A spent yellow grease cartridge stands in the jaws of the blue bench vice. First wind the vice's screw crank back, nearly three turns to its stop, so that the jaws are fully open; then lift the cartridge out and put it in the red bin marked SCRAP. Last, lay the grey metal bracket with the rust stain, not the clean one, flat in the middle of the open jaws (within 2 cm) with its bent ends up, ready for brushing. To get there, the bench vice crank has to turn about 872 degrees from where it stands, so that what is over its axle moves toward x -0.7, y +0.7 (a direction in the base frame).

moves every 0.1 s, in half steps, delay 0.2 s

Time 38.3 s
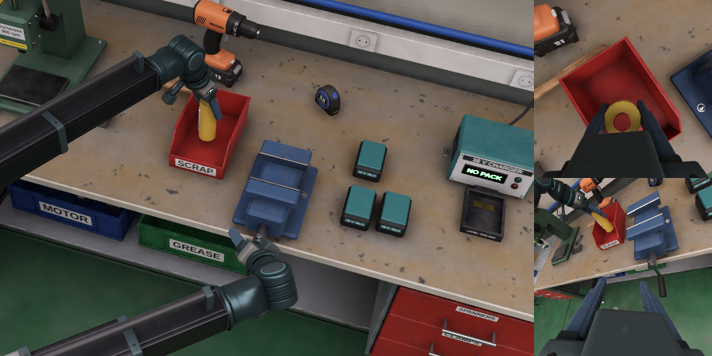C550 R509805458480559578579557477052e499766398 L489826569525594525572499431043e456766536

L499508499
R499496499
hold
hold
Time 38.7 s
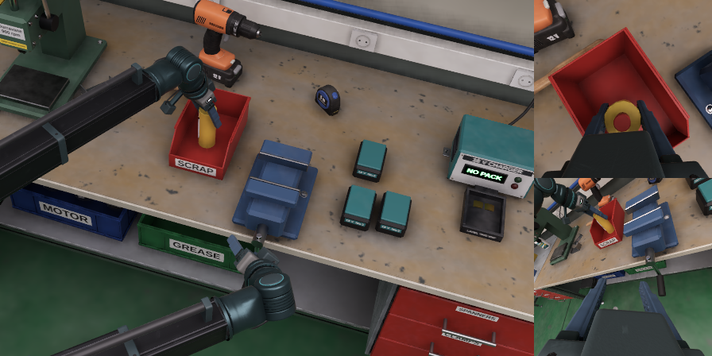C550 R509809458479557579578558478052e499773397 L489832569526593526572500431043e455773535

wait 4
L499494499500500500525
L499496499
hold
hold
hold
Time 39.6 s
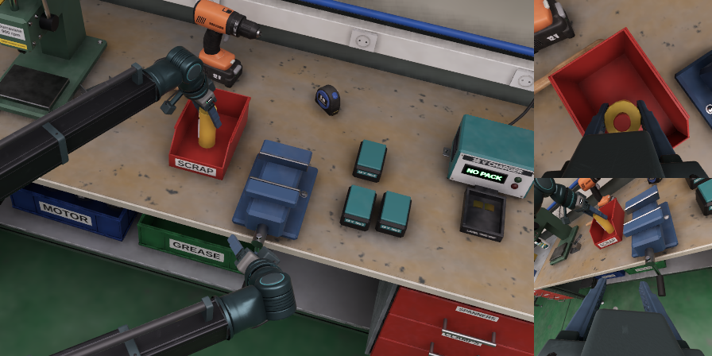C550 R509809458479557579578558478052e499773397 L489832569526593526572500431043e455773535

hold
hold
hold
hold
